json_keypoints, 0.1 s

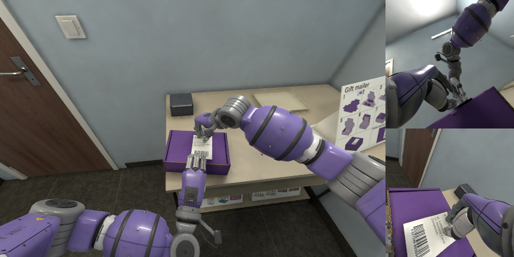R 539 3 910, 0 1 -100, 78 63 1, 14, tips 15 33 124, 21 61 126, 4 62 125, -12 61 122. L 411 4 928, 93 -6 -38, -38 2 -93, 18, tips 15 -30 125, 21 -63 125, 4 -63 125, -12 -64 122. Base. Camera 147 7 1358, 70 6 -71, 9 -100 0
{"right": {"points": [538.6, 1.9, 1030.0, 526.0, -8.0, 909.9, 552.3, 13.3, 910.1], "thumb": [15.0, 32.6, 123.9], "index": [21.0, 61.0, 125.7], "middle": [3.9, 61.8, 125.5], "ring": [-12.4, 61.5, 122.0]}, "left": {"points": [299.7, 11.0, 973.1, 403.6, 4.7, 910.5, 417.9, 4.0, 945.6], "thumb": [15.0, -30.0, 124.6], "index": [21.3, -63.0, 125.4], "middle": [4.0, -62.9, 125.2], "ring": [-12.2, -63.7, 121.8]}, "base": [0.0, 0.0, 0.000]}

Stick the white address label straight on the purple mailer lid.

{"right": {"points": [539.2, 2.2, 1021.6, 523.2, -10.4, 901.8, 553.2, 13.9, 901.4], "thumb": [15.5, 32.3, 124.4], "index": [21.7, 67.1, 126.9], "middle": [3.8, 64.9, 127.4]}, "left": {"points": [286.5, 11.7, 971.6, 390.4, 5.7, 908.9, 404.6, 5.1, 944.0], "thumb": [14.6, -29.7, 124.6], "index": [21.2, -62.4, 125.3], "middle": [3.9, -63.0, 125.2], "ring": [-12.2, -63.0, 121.1]}, "base": [0.0, 0.1, 0.000]}
